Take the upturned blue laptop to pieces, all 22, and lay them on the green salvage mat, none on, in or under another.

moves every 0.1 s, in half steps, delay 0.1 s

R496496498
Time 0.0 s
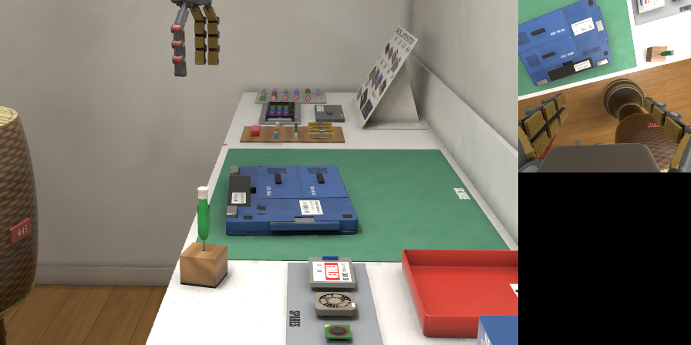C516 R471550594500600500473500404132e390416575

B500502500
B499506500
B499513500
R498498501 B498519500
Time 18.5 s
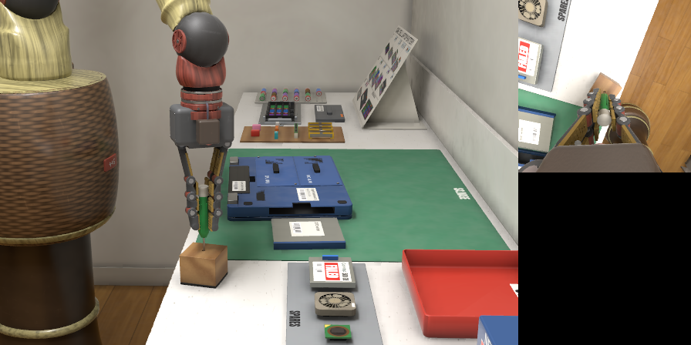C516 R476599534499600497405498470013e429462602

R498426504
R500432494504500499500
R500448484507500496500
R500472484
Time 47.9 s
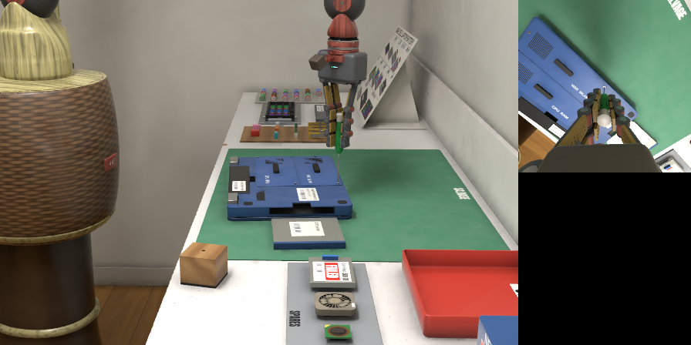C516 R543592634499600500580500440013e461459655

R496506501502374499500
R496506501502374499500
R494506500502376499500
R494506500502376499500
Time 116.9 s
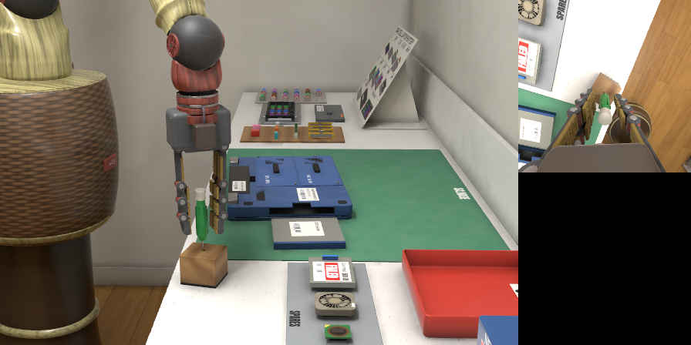C516 R475600533500600501405500470038e428465601

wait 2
R498478504
R498458504
R500436503
R497426503
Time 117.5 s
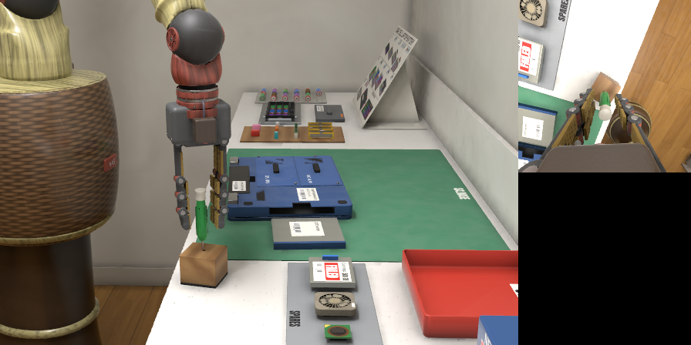C516 R475597533500600500405500470038e427462602

R498420501
R501424507500496500476
R513444534500476500500
R525464566500452500500
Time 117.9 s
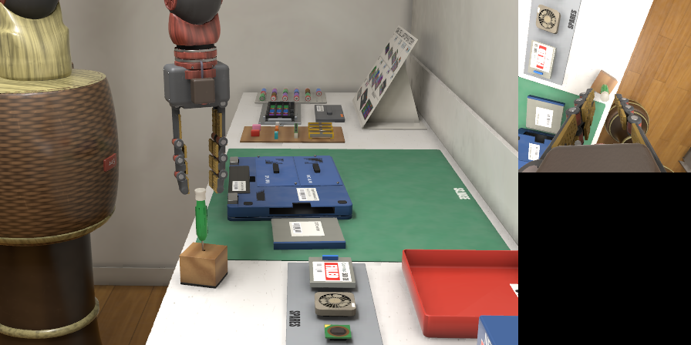C516 R475582534501600500405500469038e424454606

R536482590500436500500
R541492602501428502500
R542498606501424502500
R541502608502424499500
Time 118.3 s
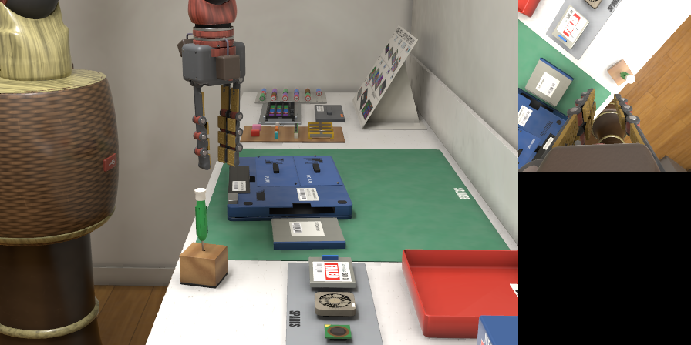C516 R483577550500600500426500433032e426447616

R542504609502424499500
R544506608502424499500
R544510608502422499500
R544514608502422499500
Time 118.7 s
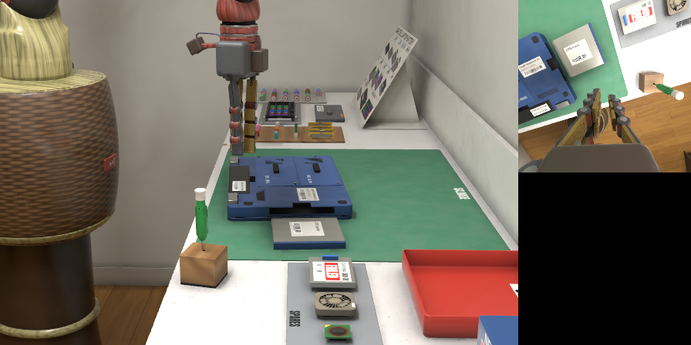C516 R492579572500600500473500404014e431443628

R542516609500422500500
R541518608501424502500
R541522608503424500500
R542524604502422499500
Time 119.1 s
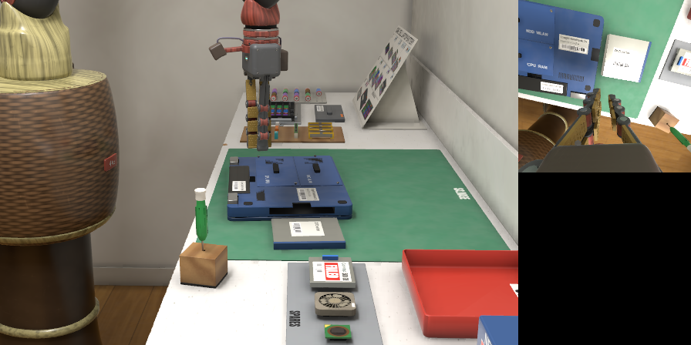C516 R501583595499600499529500404014e436443638

R541530602502422499500
R540534601502422499500
R540542598502424499500
R539548593502424499500
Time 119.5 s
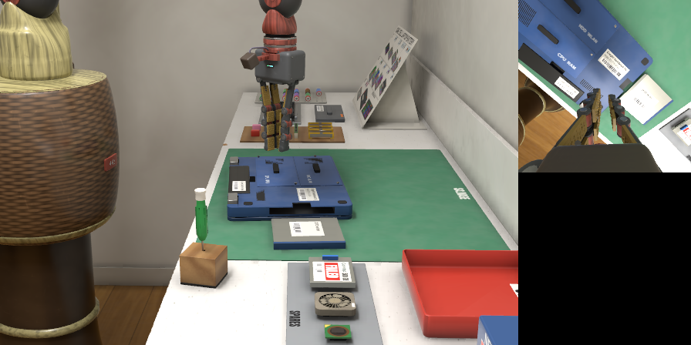C516 R511590616499600499576500435014e443445647

R533558580502426499500
R525564566502432499500
R514562541502446499500
R506548519502462499500
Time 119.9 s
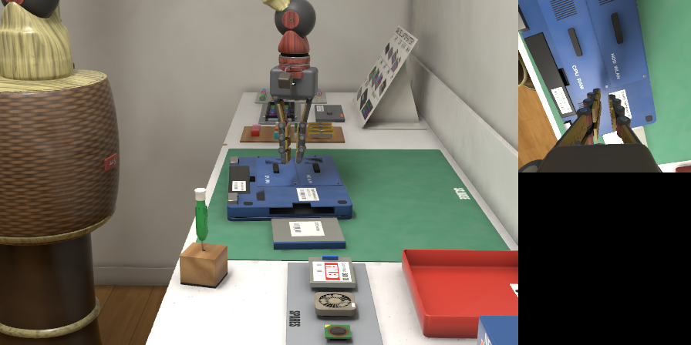C516 R518602634499600499598501482014e452453654

R500526503503480497500
Re519510494
hold
R497496500500500500500
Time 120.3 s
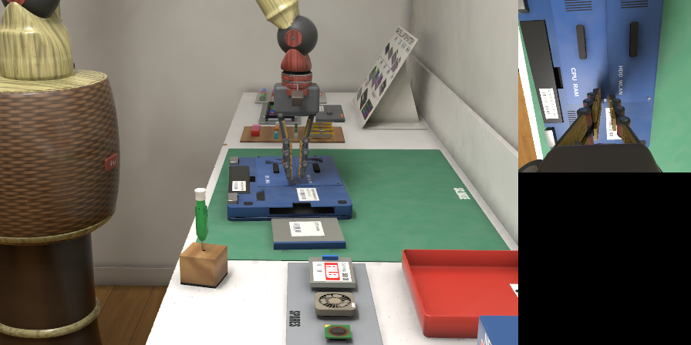C516 R519609636499600500600501500014e456457654

hold
hold
hold
R499496498
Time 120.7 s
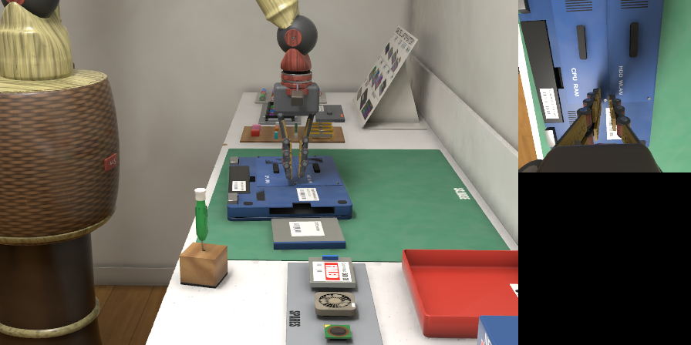C516 R519609637499600500600501501014e456457655

R499496496
hold
hold
hold
R499506498
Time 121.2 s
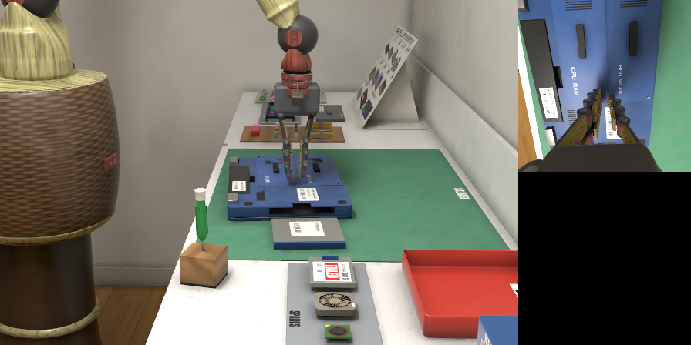C516 R520609636499600500600501500014e456457654

R499514498
R497516500
R497512500
R497506500
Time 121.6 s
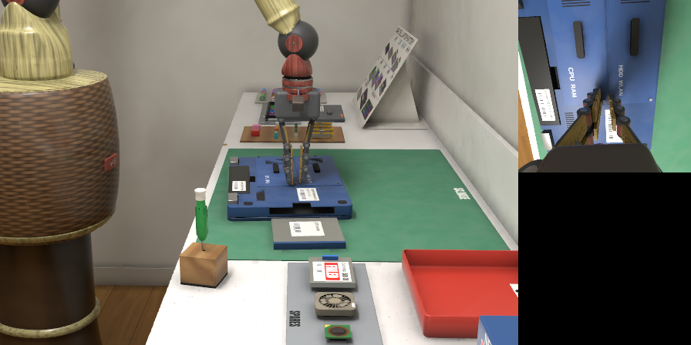C516 R520612636499600500600501500014e457459654

hold
hold
R497498497499500498486
hold
R497498500
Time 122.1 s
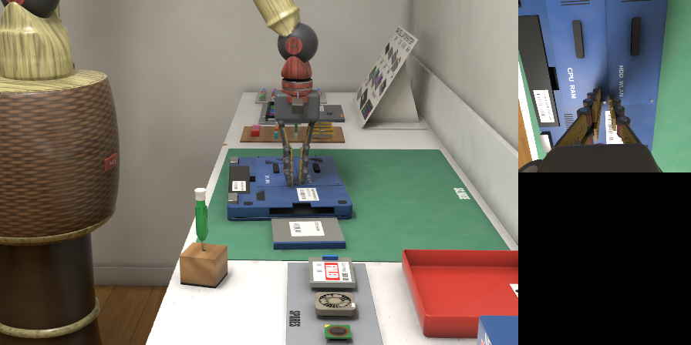C516 R520613636500600500600500500014e458460654

hold
hold
hold
hold
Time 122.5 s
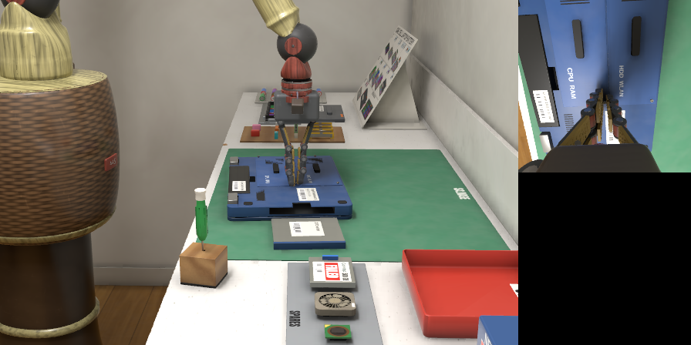C516 R520613636500600499600500500005e458460654

hold
hold
hold
R499494498
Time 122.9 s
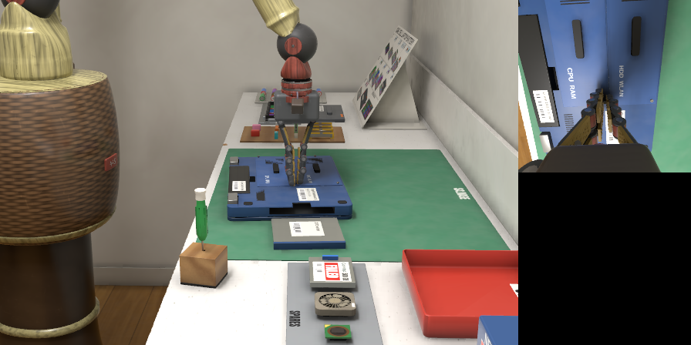C516 R520613636500600499600500500004e458460654

R499490498
R497484500
R497478500
R497480500
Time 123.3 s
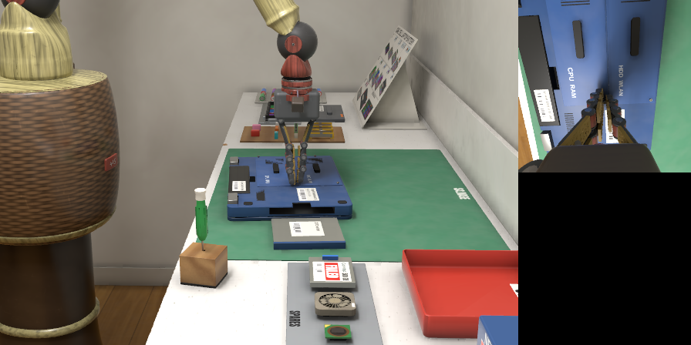C516 R520612636500600499600500500004e457459654

R497488497
hold
R499498498
hold
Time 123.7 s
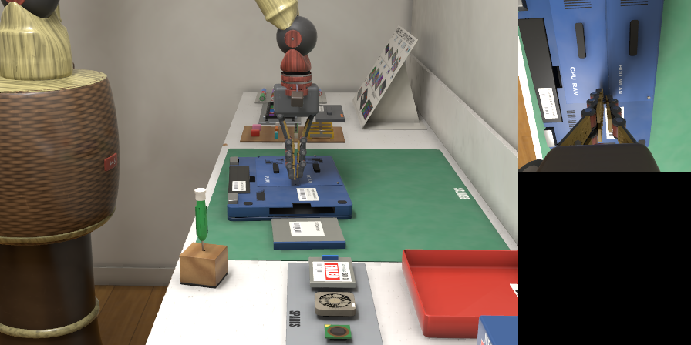C516 R520610636500600499600500500004e456458654

hold
hold
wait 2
R520480499
R547466496
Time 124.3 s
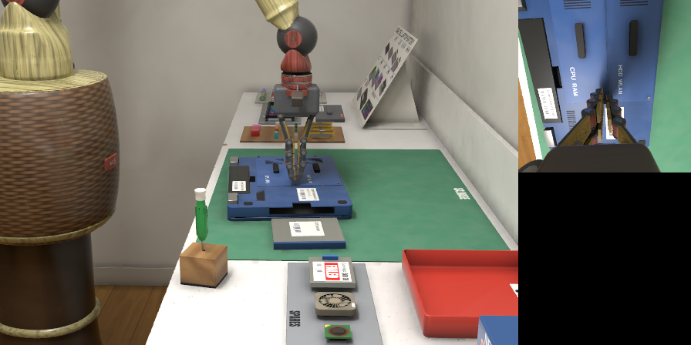C516 R520610636500600499600500500004e456458654

R583466494
R603482493
R613498492
R610512492
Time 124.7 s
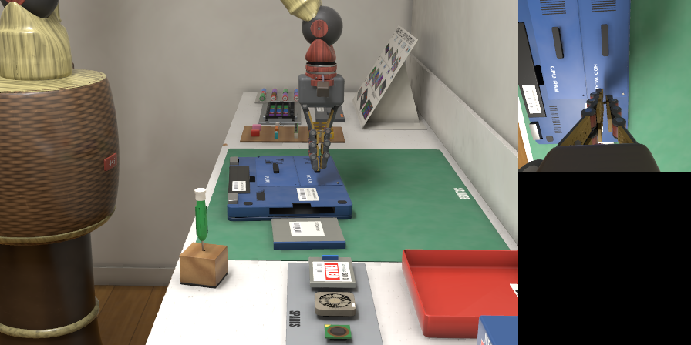C516 R535605635499600499600501500004e462462655

R585526495500502497500
R558536497
R527544498
R507546499
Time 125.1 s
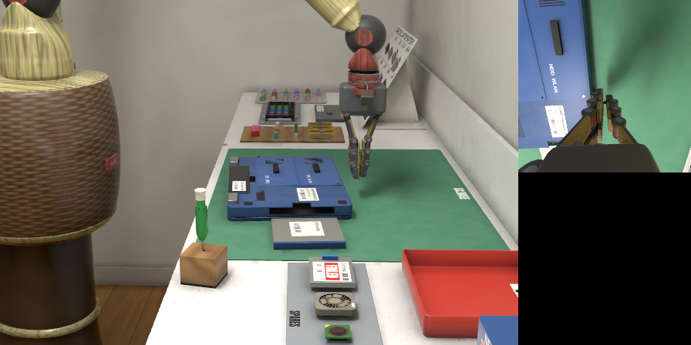C516 R554610634499600500600501499004e472477654

R497538497
R497526497
R496514498
R497508500502500499510
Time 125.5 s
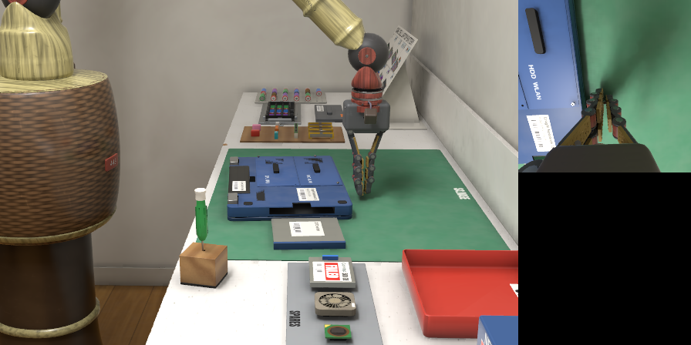C516 R555619634500600499600500499004e474484654

R497500500502500499508
R497498500500500500500
hold
hold
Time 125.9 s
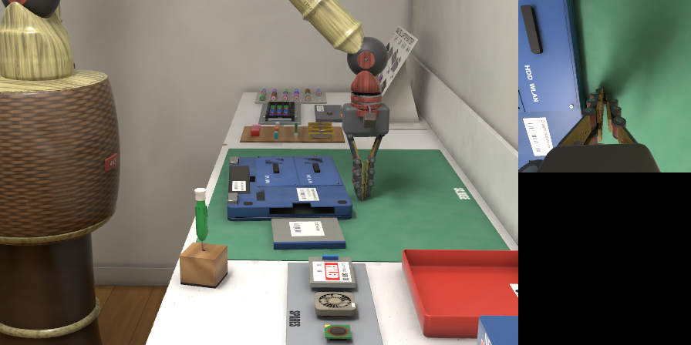C516 R555620634500600500600500500004e474484654

hold
R497496497
hold
hold
